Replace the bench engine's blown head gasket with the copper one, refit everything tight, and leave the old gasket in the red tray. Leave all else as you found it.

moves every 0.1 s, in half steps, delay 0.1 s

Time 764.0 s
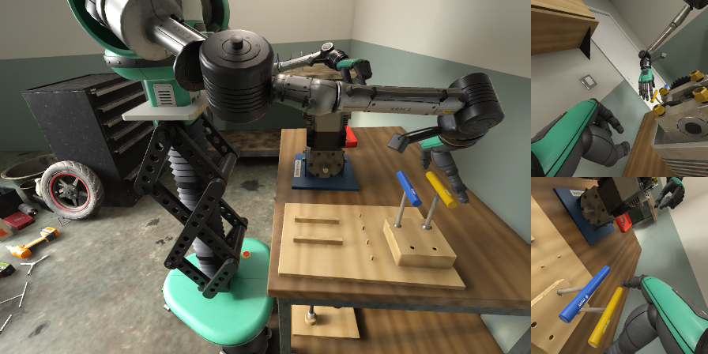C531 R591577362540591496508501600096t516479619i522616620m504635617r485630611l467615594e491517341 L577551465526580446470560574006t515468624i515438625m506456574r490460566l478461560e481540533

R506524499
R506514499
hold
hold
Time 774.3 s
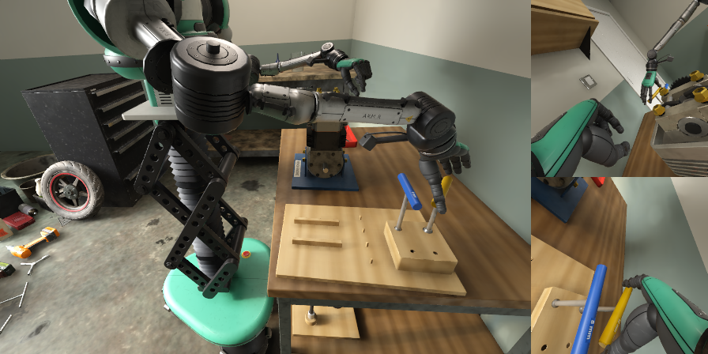C531 R590582359533591476554502584096t514484621i522616620m503639614r485630611l467615594e483517333 L577551465526580446470560574006t515468624i515438625m506456574r490460566l478461560e481540533

hold
Rm501499501
hold
hold
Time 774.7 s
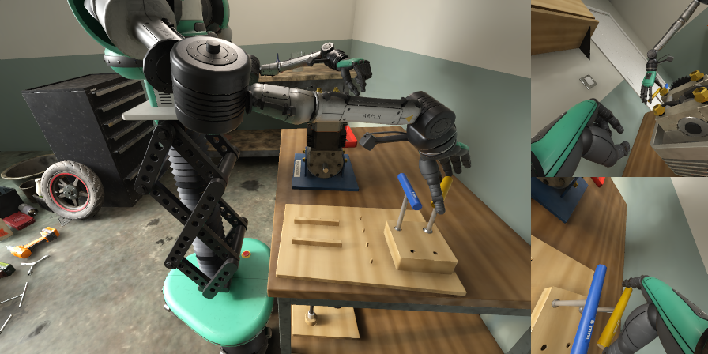C531 R590582359533591476554502584096t516479620i522616620m504635617r485630611l467615594e483517333 L577551465526580446470560574006t515468624i515438625m506456574r490460566l478461560e481540533

hold
hold
hold
hold
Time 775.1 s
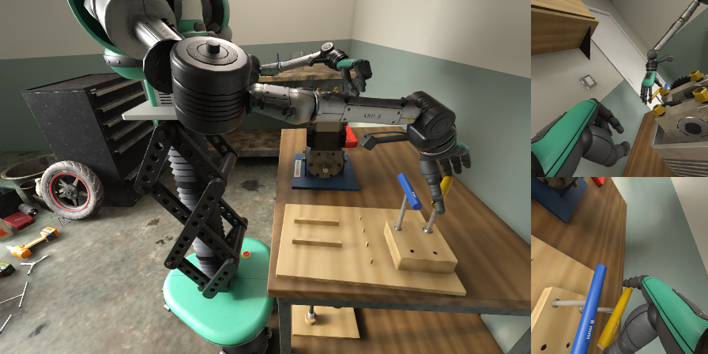C531 R590582359533591476554502584096t516479620i522616620m504635617r485630611l467615594e483517333 L577551465526580446470560574006t515468624i515438625m506456574r490460566l478461560e481540533

Rm500500499
hold
hold
hold
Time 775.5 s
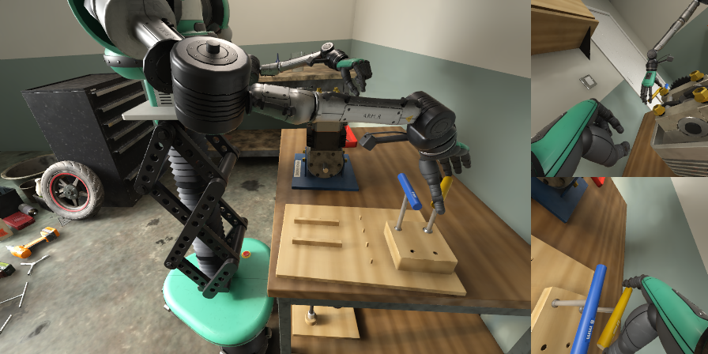C531 R590582359533591476554502584096t516479620i522616620m504635617r485630611l467615594e483517333 L577551465526580446470560574006t515468624i515438625m506456574r490460566l478461560e481540533

hold
hold
hold
hold
hold
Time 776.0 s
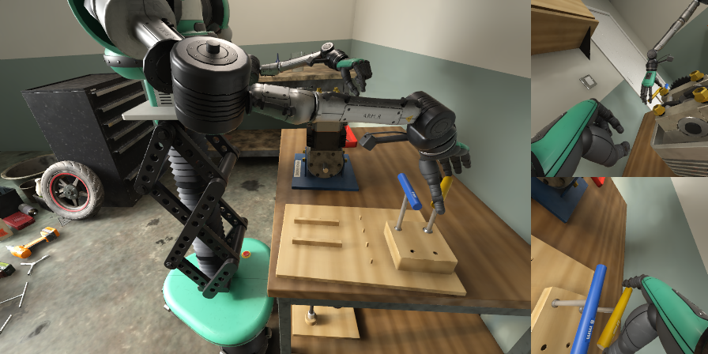C531 R590582359533591476554502584096t516479620i522616620m504635616r485630611l467615594e483517333 L577551465526580446470560574006t515468624i515438625m506456574r490460566l478461560e481540533

R500500502500510502500
R500502504498516502500
R500502504498514502500
R500500502
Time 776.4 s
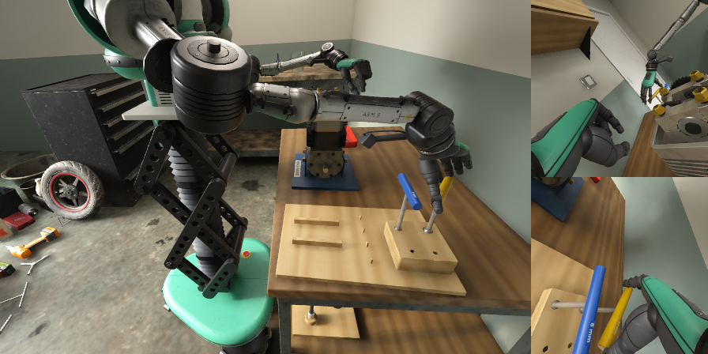C531 R590582360530592474559503581096t516479620i522616620m504635616r485630611l467615594e484517333 L577551465526580446470560574006t515468624i515438625m506456574r490460566l478461560e481540533

hold
hold
hold
Rt499512504m500483507
Rt499523505m500480509
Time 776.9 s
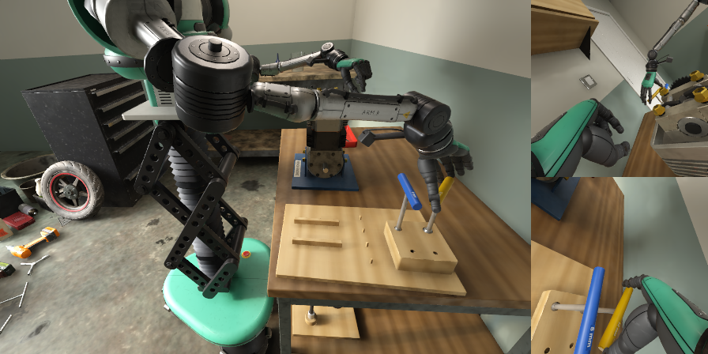C531 R590582360530592473560504580096t516479620i522616620m504635616r485630611l467615594e484517333 L577551465526580446470560574006t515468624i515438625m506456574r490460566l478461560e481540533

Rt499520504m500480508
Rt499512501m500480505
Rt504509501
Rm501480505
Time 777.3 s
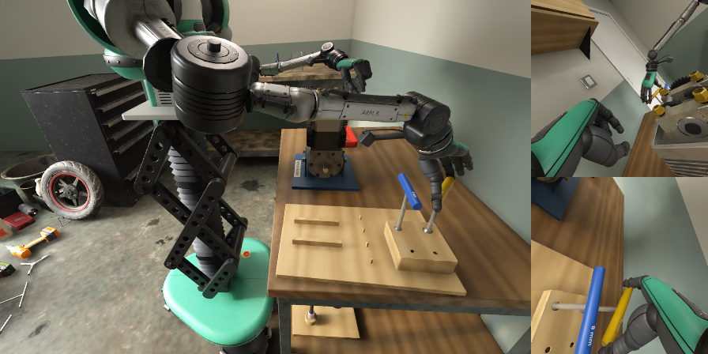C531 R590582360530592473560503580096t516491622i522616620m503620623r485630611l467615594e484517333 L577551465526580446470560574006t515468624i515438625m506456574r490460566l478461560e481540533

Rt504509502m501484505
R500500498500500500500t503511502m502486504
R500500498t503511502m502487503
hold
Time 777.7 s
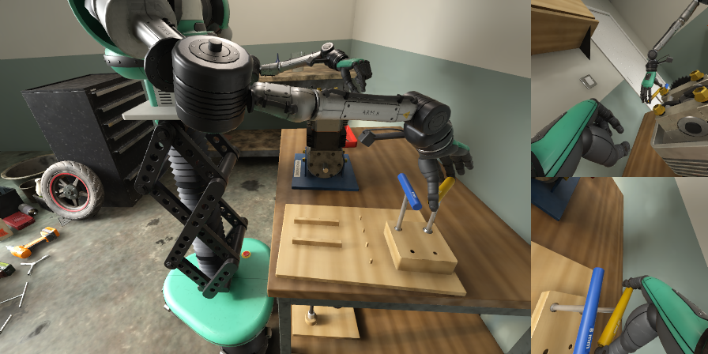C531 R590582360530592474560503580096t523489621i522616620m503618624r485630611l467615594e484517333 L577551465526580446470560574006t515468624i515438625m506456574r490460566l478461560e481540533

hold
hold
R496500500500500498500
R494498499502500496500
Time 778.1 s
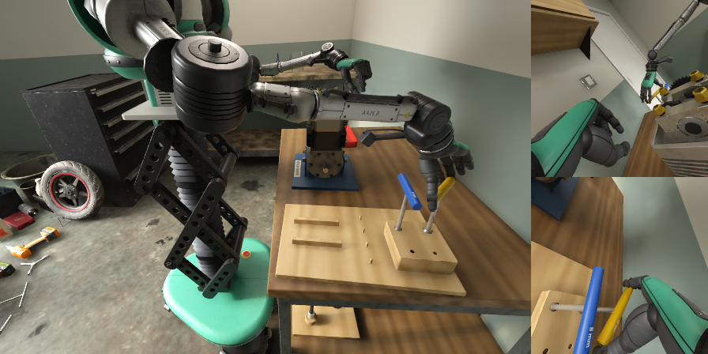C531 R590582360531591474560503580096t525489621i522616620m503617624r485630611l467615594e483517333 L577551465526580446470560574006t515468624i515438625m506456574r490460566l478461560e481540533

R494494499502500496500
R498488498
R500478500
R500466500
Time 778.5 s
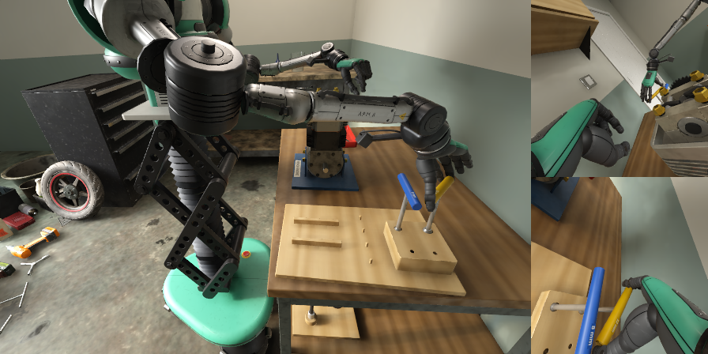C531 R589581359532591474560501580096t525489621i522616620m504617624r485630611l467615594e482517332 L577551465526580446470560574006t515468624i515438625m506456574r490460566l478461560e481540533

R500452500
R500438502
R500432500
R498432504
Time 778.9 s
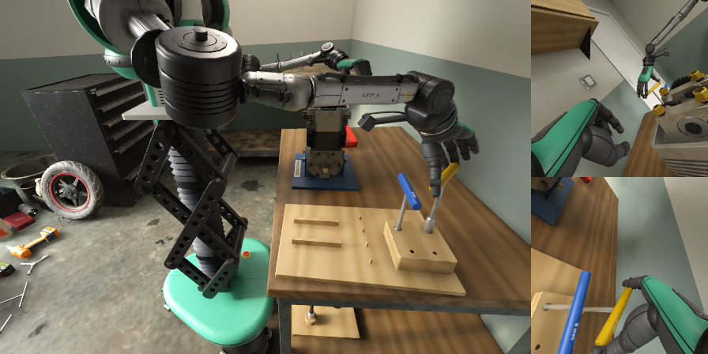C531 R590570359532591474560501580096t525489621i522616620m504617624r485630611l467615594e481513329 L577551465526580446470560574006t515468624i515438625m506456574r490460566l478461560e481540533

R498428522500506500500
R500420544500510500500e510472495
R500412562500514500500e518470502
R498406570500516500500e523472508
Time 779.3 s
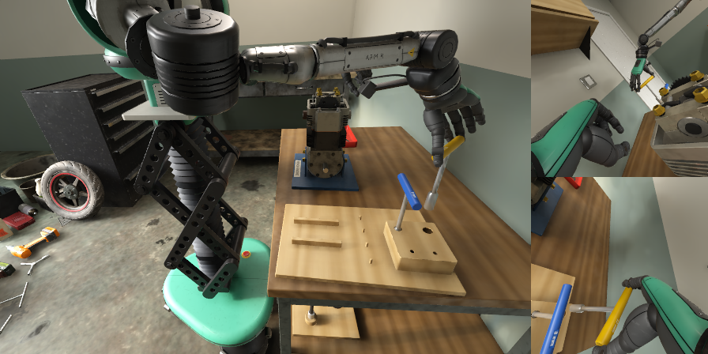C531 R589557365531591473564501577096t525489620i522616620m504617624r485630611l467615594e482510328 L577551465526580446470560574006t515468624i515438625m506456574r490460566l478461560e481540533

R495400573500516498500e527474514
R491404573500514500500e530474517
R475412577500510500500
R457422578
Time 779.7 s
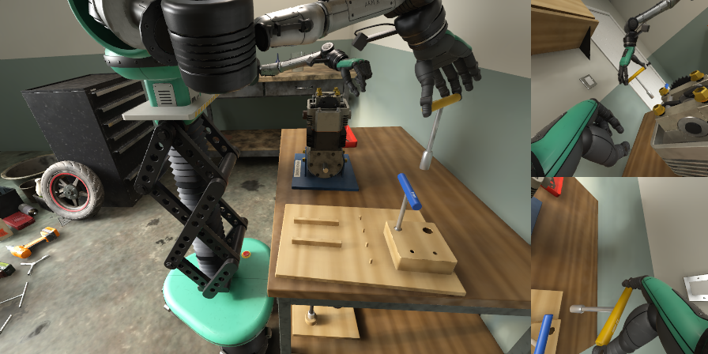C531 R587536381528591469572501570096t525489621i522616620m504617624r485630611l467615594e488503331 L577551465526580446470560574006t515468624i515438625m506456574r490460566l478461560e481540533

R441432580
R433438578500498500500
R429442579500496500500
R427444579500496500500
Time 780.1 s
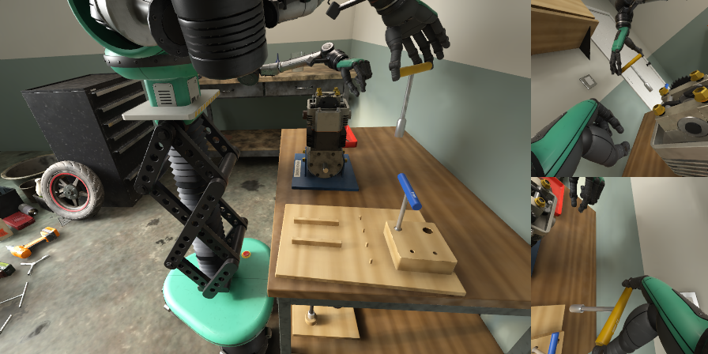C531 R574523397529591469571502570096t525489620i522616620m504617624r485630611l467615594e490500332 L577551465526580446470560574006t515468624i515438625m506456574r490460566l478461560e481540533

R429444579500496500500
R429444579500496502500e526472522
R429444581500494502500
R429446581
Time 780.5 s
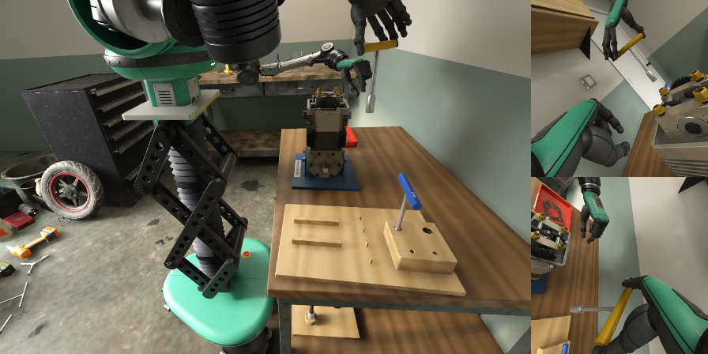C531 R560512412529591470569502572096t525489621i522616620m504617624r485630611l467615594e495495337 L577551465525580446470560574006t515468624i515438625m506456574r490460566l478461560e481540533

R433452586
R438464596
R447480605500502502500
R454492611500506500500
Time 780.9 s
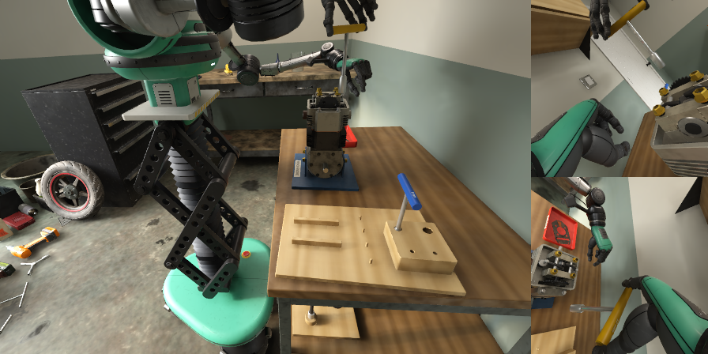C531 R547505431529591470569502573096t525489620i522616620m504617624r485630611l467615594e504491349 L577551465526580446470560575006t515468624i515438625m506456574r490460566l478461560e481540533

R459500604500506500500
R464504592500504500500
R477512560
R489522529502502500500e506500524
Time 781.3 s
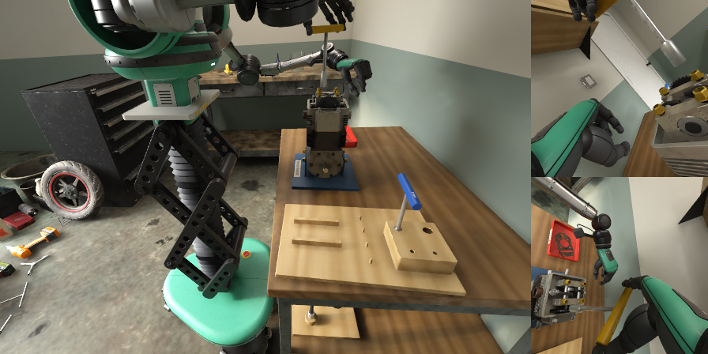C531 R540506449528591468571503570096t526489620i522616620m504617624r485630611l467615594e511488366 L577551465526580446470560574006t515468624i515438625m506456574r490460566l478461560e481540533

R497520506
hold
hold
hold
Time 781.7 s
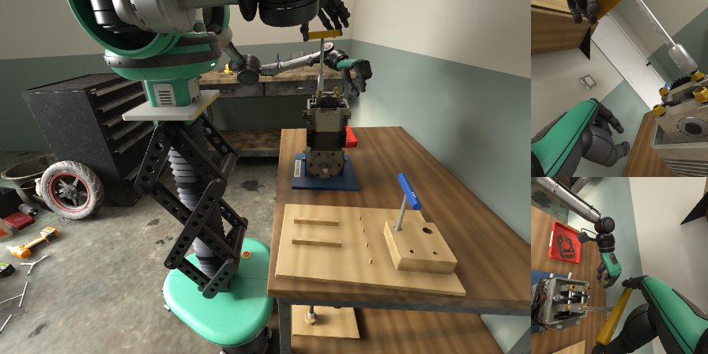C531 R540509450528591469572502570096t526489620i522616620m504617624r485630611l467615594e511489366 L577551465526580446470560575006t515468624i515438625m506456574r490460566l478461560e481540533

R498498502
hold
hold
hold
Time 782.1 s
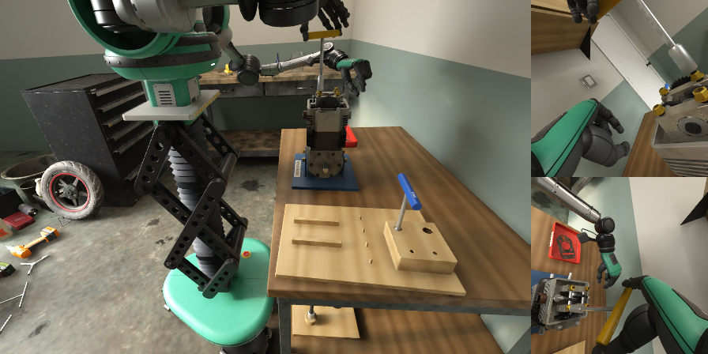C531 R540509450528591469572502570096t526489620i522616620m504617624r485630611l467615594e511489366 L577551465526580446470560574006t515468624i515438625m506456574r490460566l478461560e481540533

hold
R500500500
R500502500500498502500
R500504500
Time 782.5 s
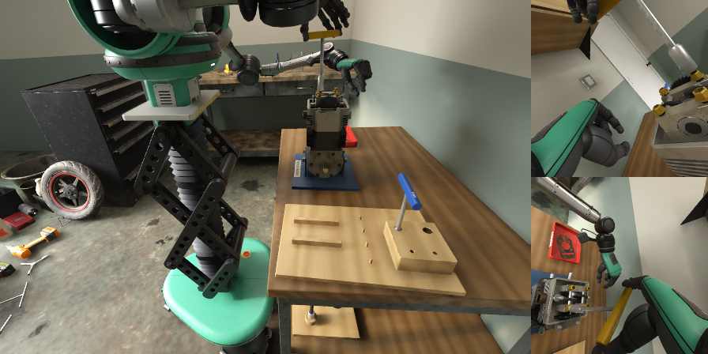C531 R540509450527591469571503570096t526489620i522616620m504617624r485630611l467615594e511489366 L577551465526580446470560574006t515468624i515438625m506456574r490460566l478461560e481540533

R500504500
R500504500
R500504500
R498504500
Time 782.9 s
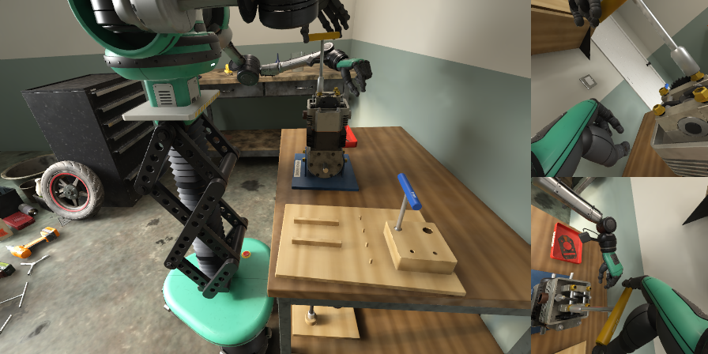C531 R540510450527591469571503570096t525489620i522616620m504617624r485630611l467615594e510489366 L577551465526580446470560574006t515468624i515438625m506456574r490460566l478461560e481540533

R498504500
hold
hold
R500498500
R500492500
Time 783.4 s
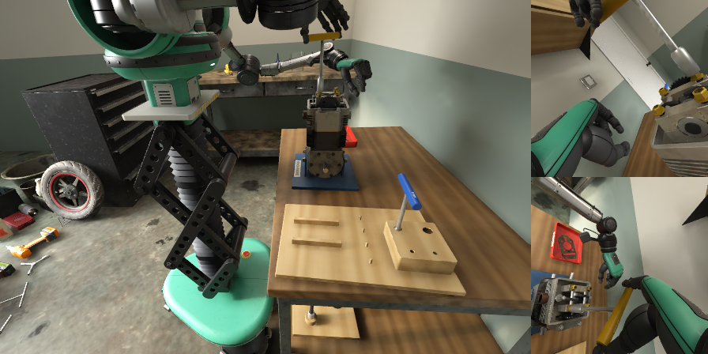C531 R540510450527591469571503570096t525489620i522616620m503617624r485630611l467615594e510490365 L577551465526580446470560574006t515468624i515438625m506456574r490460566l478461560e481540533

hold
hold
hold
R498500500
R500502500
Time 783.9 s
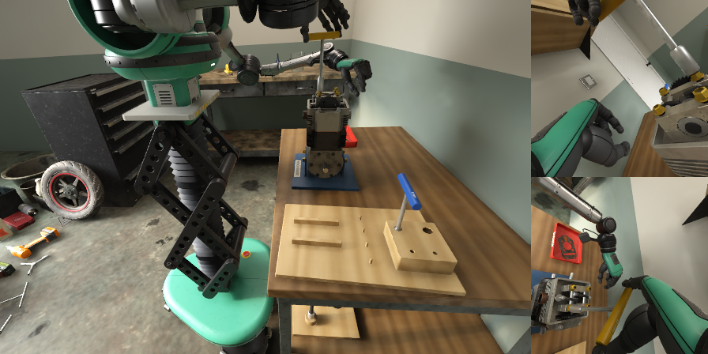C531 R540510450527591469571503570096t525489620i522616620m504617624r485630611l467615594e511489366 L577551465526580446470560574006t515468624i515438625m506456574r490460566l478461560e481540533

R500504500
R500504500
R498504500
hold
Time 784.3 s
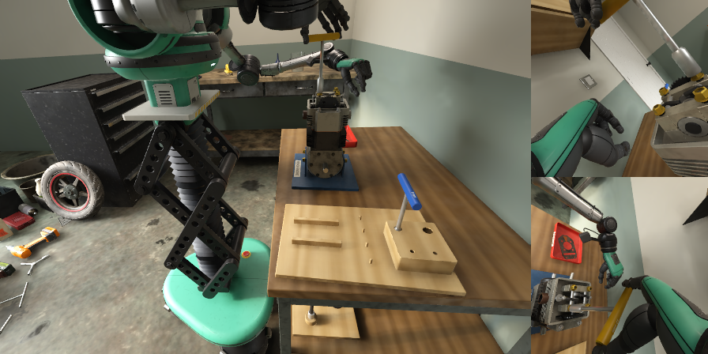C531 R540511450527591469571503570096t525489620i522616620m504617624r485630611l467615594e510490366 L577551465526580446470560574006t515468624i515438625m506456574r490460566l478461560e481540533

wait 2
R500502500
R500504500500502500500
R500504500500518500500
R500502502500534500500e506476528
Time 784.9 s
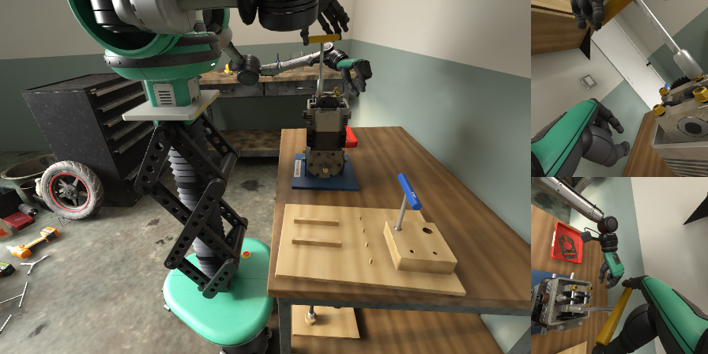C531 R540512450527591469571503570096t525489620i522616620m504617624r485630611l467615594e510490366 L577551465526580446470560574006t515468624i515438625m506456574r490460566l478461560e481540533

R502500504500542500500e507454530
R502498502500542500500e503438530
R502500500500528498500 Le500504496
Re501482506
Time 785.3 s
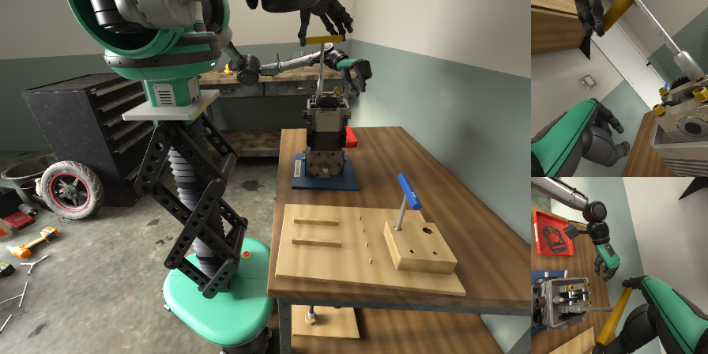C531 R540512450518591463587503550096t525488620i522616620m504617624r485630611l467615594e512483371 L577551465525580446470560574006t515468624i515438625m506456574r490460566l478461560e481540533

R500504498 Le500510498
hold
hold
hold
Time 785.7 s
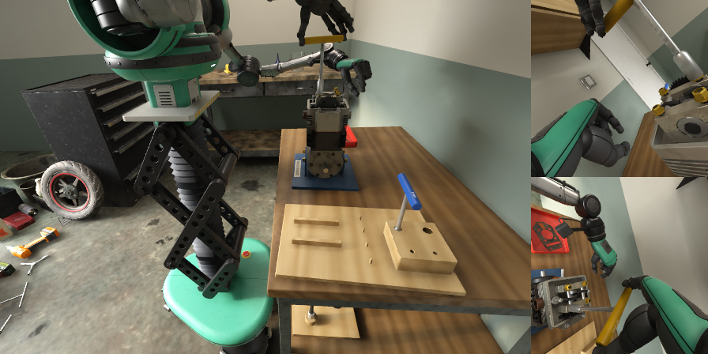C531 R540512450517591462589503545096t525488620i522616620m504616624r485630611l467615594e511480372 L577550465526580446470560574006t515468624i515438625m506456574r490460566l478461560e481540533

hold
Rt507498499i502509494m500510497
Rt507489497i502509495m500519491
Rt501485496i502508495m500520490
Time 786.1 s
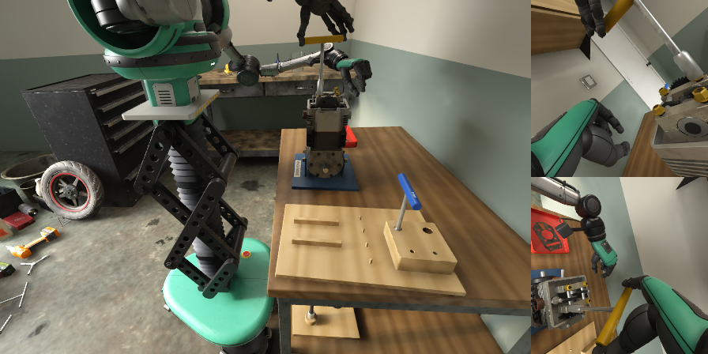C531 R540512450517591462589503546096t529487620i523619618m505621623r485630611l467615594e511480372 L577551465526580446470560574006t515468624i515438625m506456574r490460566l478461560e481541533

R500500500t492487496i501508494m500515491
Rt489492497m500504498
Rt491496498m500498502
Rt495498499
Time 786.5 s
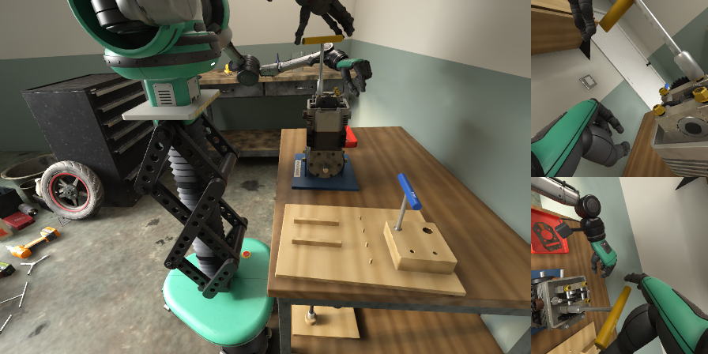C531 R540512450517591462589502546096t523472616i524628612m504639613r485630611l467615594e511480372 L577551465526580446470560574006t515468624i515438625m506456574r490460566l478461560e481541533

Rt497499499m500497502
hold
hold
R495494507510488497500e496488478
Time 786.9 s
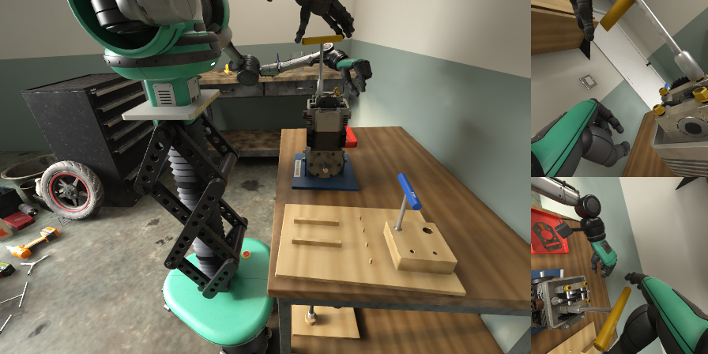C531 R540512450517591462589502546096t518470614i524629611m504635616r485630611l467615594e511480372 L577551465526580446470560574006t515468624i515438625m506456574r490460566l478461560e481541533

R491490511517476492500
R499490508523466490500
R510496503525462490500e484528429
R528492503527462490500e479532428
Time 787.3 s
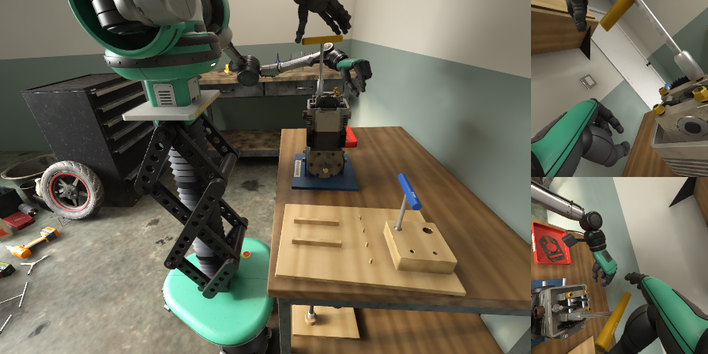C531 R540511452527593477580492560096t517470614i524629611m504635616r485630611l467615594e509481362 L577551465526580446470560574006t515468624i515438625m506456574r490460566l478461560e481541533

R537488513527462490500e481536443
R517484533523468490500e490526473
R489494553517478492500e502516504
R481494578510488495500
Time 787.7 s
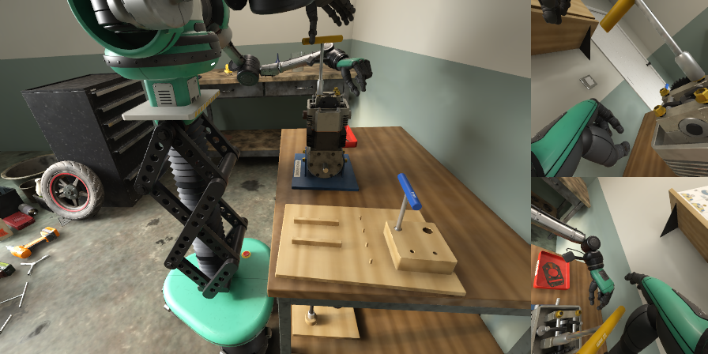C531 R544509457536593500563476574096t517470614i524629611m504635616r485630611l467615594e507486355 L577551465526580446470560575006t515468624i515438625m506456574r490460566l478461560e481540533

R498498589t500499500
R532500583t502499499
R560502565t505499499
R581500529t505499498
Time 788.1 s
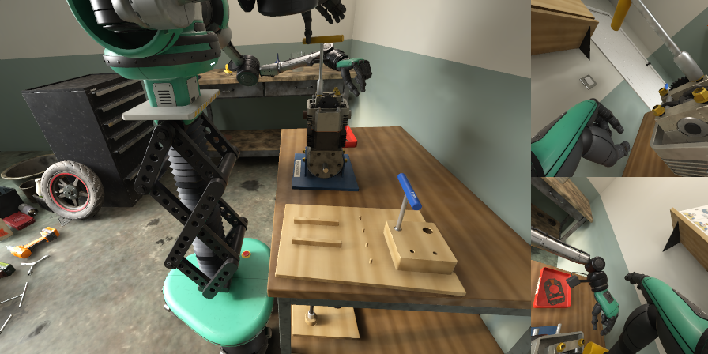C531 R545508472537593504560473576096t517469614i524629611m504635616r485630611l467615594e511486367 L577551465526580446470560574006t515468624i515438625m506456574r490460566l478461560e481540533

R588500494t505500500
R578500455t505501501
R560500434t506502502
R533500447t506502502
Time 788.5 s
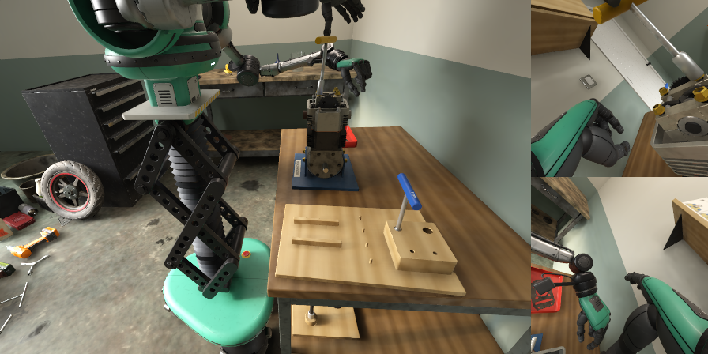C531 R562508471537593504560473575096t526469613i524629611m504635616r485630611l467615594e511487368 L577551465526580446470560574006t515468624i515438625m506456574r490460566l478461560e481540533

Rt504502501
Rt490500499
Rt487498498
Rt482498498
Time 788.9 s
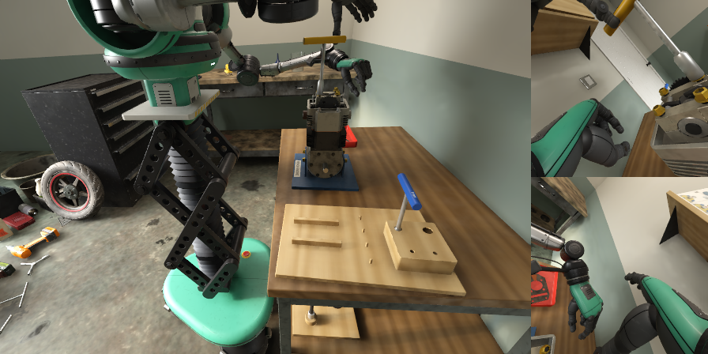C531 R565509467537593504560472575096t529471615i524629611m504635616r485630611l467615594e510488365 L577551465526580446470560575006t515468624i515438625m506456574r490460566l478461560e481540533

R499498486t494498499
R493496446t505498499
R480494415t505499499
R451496420t505499499
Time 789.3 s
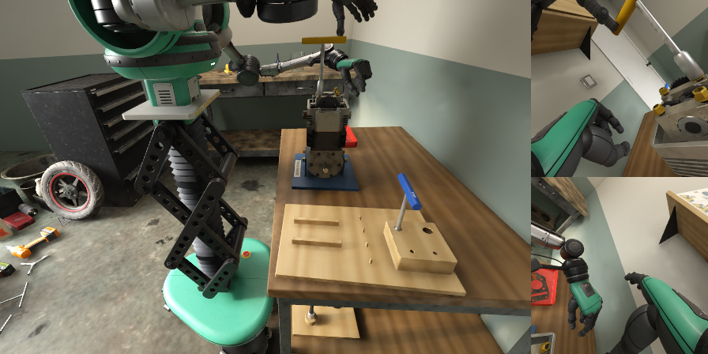C531 R564508461538593504560472575096t520469614i524629611m504635616r485630611l467615594e508489357 L577551465526580446470560574006t515468624i515438625m506456574r490460566l478461560e481540533

R424498455t505499500
R412498500t504499500
R417500538t495500500
R438500570t490501500
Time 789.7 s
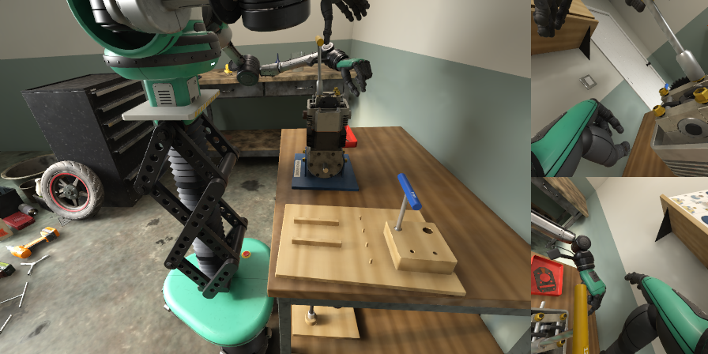C531 R552508452538592505560472575096t524469614i524629611m504635616r485630611l467615594e505490350 L577551464526580446470560575006t515468624i515438625m506456574r490460566l478461560e481540533

R470500585t491501500
R510500589t504500500
R541500577t505500500e521488572
R571500552t505500501
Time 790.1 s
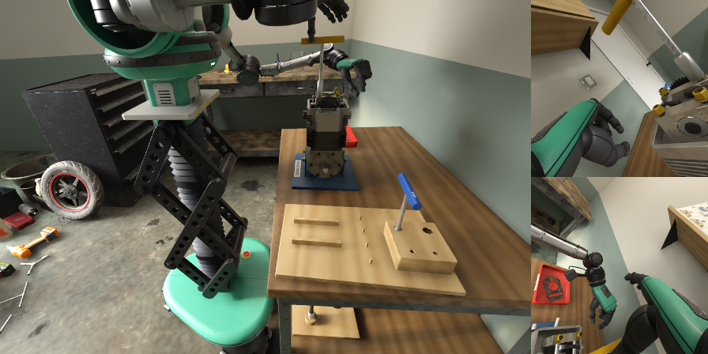C531 R545508468537593504560473575096t515469614i524629611m504635616r485630611l467615594e510489363 L577551465526580446470560574006t515468624i515438625m506456574r490460566l478461560e481540533

R586500518t505500501
R586502478t505500500
R571500443t503500499
R543500418t497500499
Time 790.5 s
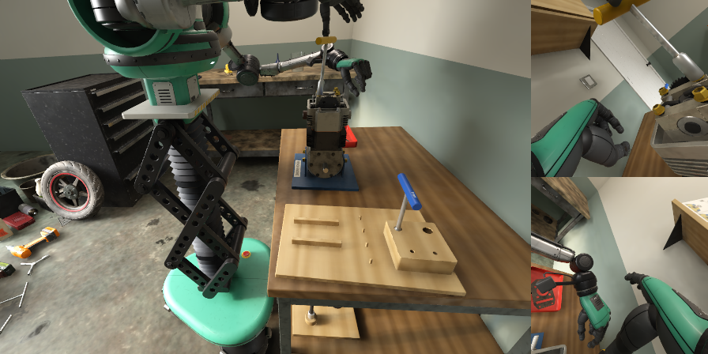C531 R560508473537593504560473575096t524470615i524629611m504635616r485630611l467615594e511488371 L577551465526580446470560574006t515468624i515438625m506456574r490460566l478461560e481540532

R508500409t500501500
R468498416t505500500e473504418
R438498435t505500500e471500426
R417500469t505499499e480500454
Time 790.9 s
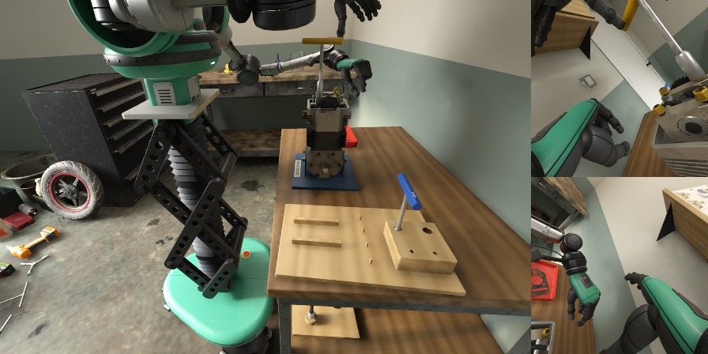C531 R564508457537593505560472575096t526470614i524629611m504635616r485630611l467615594e507490356 L577551465526580446470560574006t515468624i515438625m506456574r490460566l478461560e481540532

R412498506t500499499e492498483
R422500545t495498500e512492525
R444502571t497499500e525488554
R478502588t498499499
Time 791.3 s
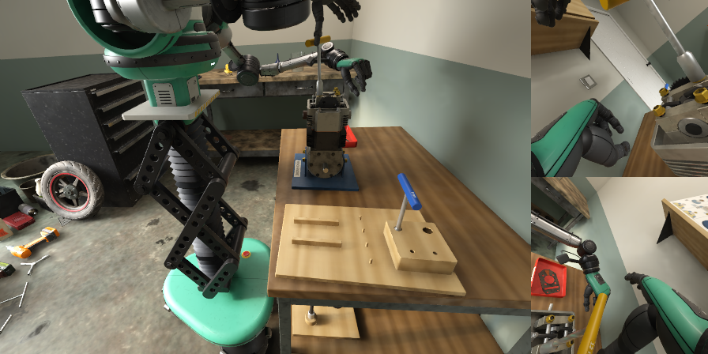C531 R546508457538593505560472575096t525470615i524629611m504635616r485630611l467615594e507489355 L577551465526580446470560575006t515468624i515438625m506456574r490460566l478461560e481541533

R514498587t494499499
R551500572t497500500
R574500546t500500501
R587500508t501501500
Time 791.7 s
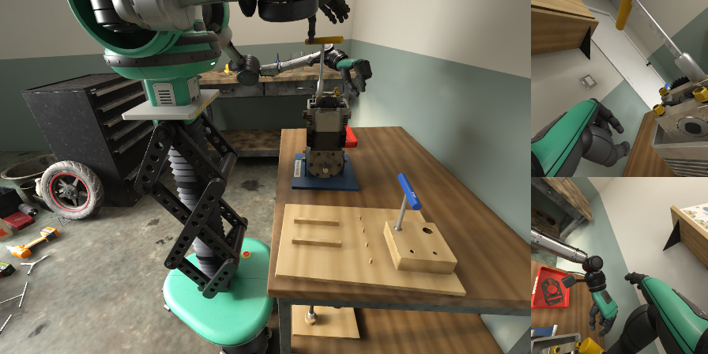C531 R548508472537593504560473575096t521469614i524629611m504635616r485630611l467615594e511488368 L577551465526580446470560574006t515468624i515438625m506456574r490460566l478461560e481540533

R586500472t497500500
R568498436t493501499
R539498416t496502501e484504433
R498500408t500502501e474504414
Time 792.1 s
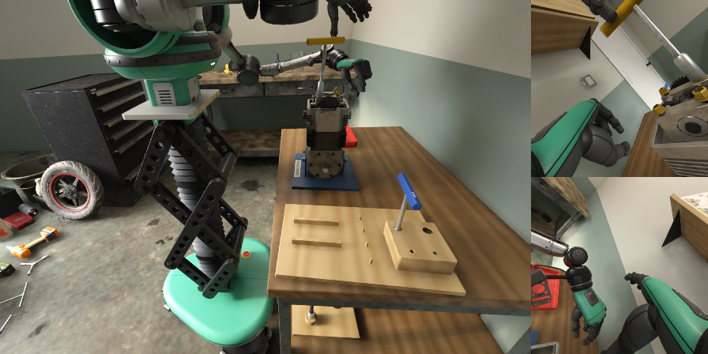C531 R564508469537593504560473575096t520470614i524629611m504635616r485630611l467615594e511489368 L577551465526580446470560574006t515468624i515438625m506456574r490460566l478461560e481540533

R463500419t505501501
R431498444t504499500
R413500476t503497499
R411500514t499497498
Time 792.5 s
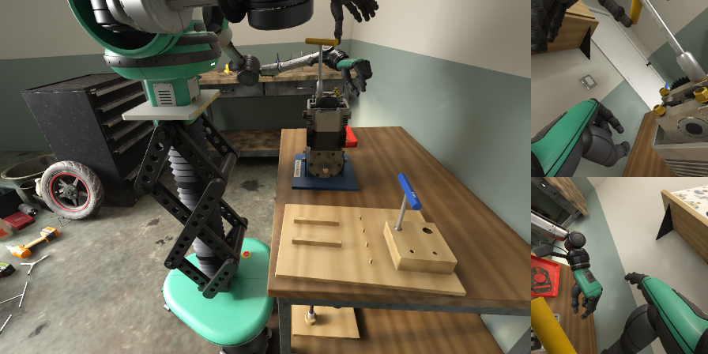C531 R557508453538593505560472575096t522472616i524629611m504635616r485630611l467615594e505490350 L577551465526580446470560574006t515468624i515438625m506456574r490460566l478461560e481541533

R424500549t497497498
R451500577t493498498e528486562
R484500590t496499499e531484580
R524500586
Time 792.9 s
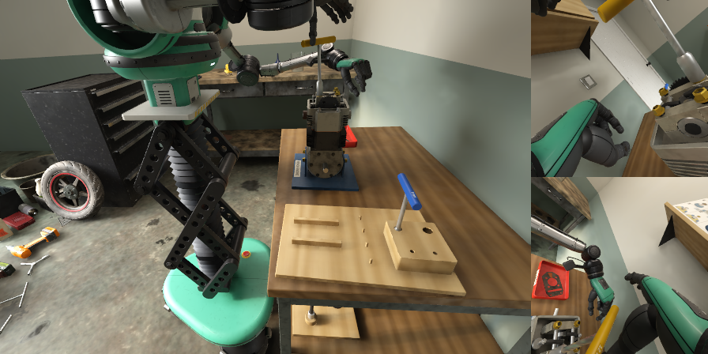C531 R545509460537593504560472575096t518469614i524629611m504635616r485630611l467615594e507489356 L577551465526580446470560575006t515468624i515438625m506456574r490460566l478461560e481541533

R554500569t501500500
R580498537t502501500
R589500502t502501501
R583500462t503503502
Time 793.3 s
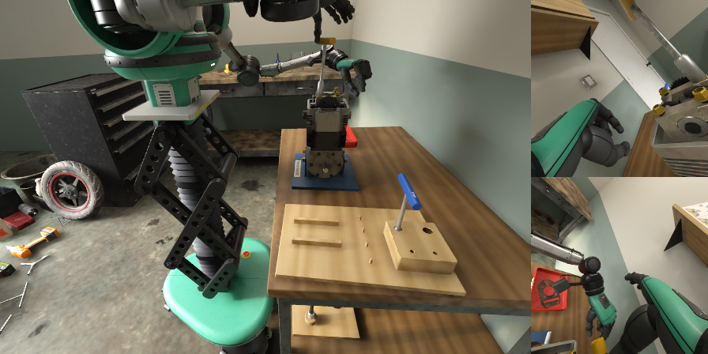C531 R553509474537593503560474575096t517468613i524629611m504635616r485630611l467615594e512488370 L577551465526580446470560574006t515468624i515438625m506456574r490460566l478461560e481541533

R562500432t503503502
R528498413t500503502e481504427
R496500412t499501501e475504418
R471500428t498500500e473504428
